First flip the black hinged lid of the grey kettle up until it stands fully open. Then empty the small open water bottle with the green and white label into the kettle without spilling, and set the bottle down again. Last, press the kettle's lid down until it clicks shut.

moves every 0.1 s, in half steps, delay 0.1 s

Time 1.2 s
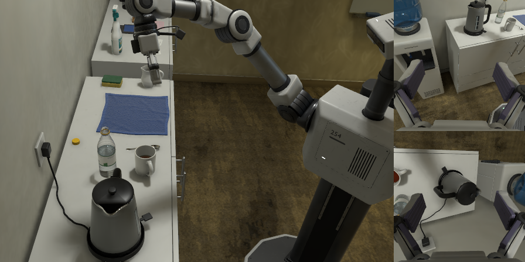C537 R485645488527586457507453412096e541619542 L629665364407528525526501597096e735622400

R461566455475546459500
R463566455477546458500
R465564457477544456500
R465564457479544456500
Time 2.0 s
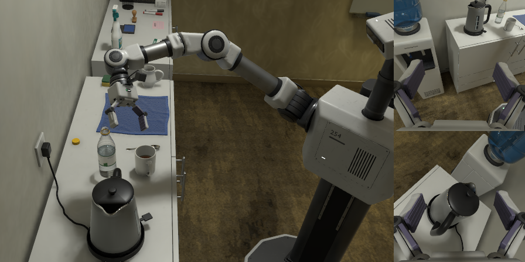C537 R469673469529548417426456448096e526637544 L629665364407528525526501597096e735622400

R475562457491542452500
R479562456491542452500
R481560458493538458500
R485556460497534464500
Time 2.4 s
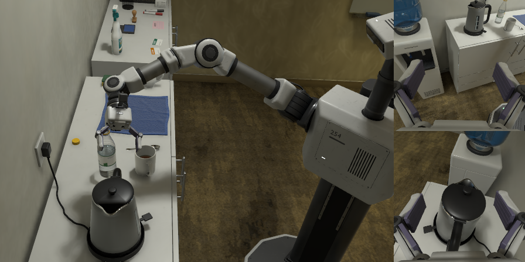C537 R463686459518534408404484476096e522644542 L629665364407528525526501597096e735622400

R493542468499524476500
R499530476498514486500
R502514486500506494500
R502504496500502498500
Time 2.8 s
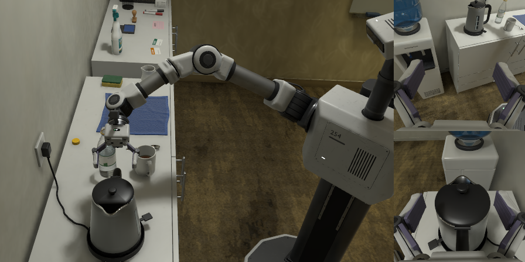C537 R461695453509531405400500490096e521647538 L629665364407528525526501597096e735622400

hold
hold
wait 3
R506494502
hold
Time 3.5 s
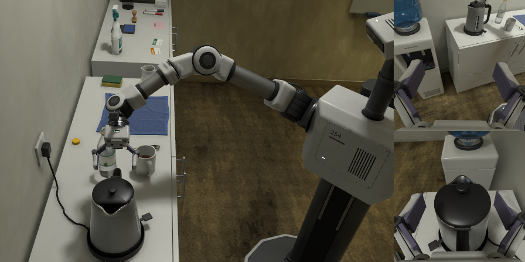C537 R461695453509531405400500491096e521647538 L629665364407528525526501597096e735622400

hold
hold
R502500500500500500485
R502504492496500500500
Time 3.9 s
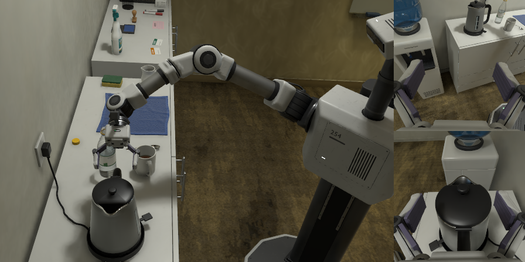C537 R461695453509531405400500491096e521647538 L629665364407528525526501597096e735622400

R500510482492502500460
R501520470486502500467
R501526460482502500483
R499526460482502498500
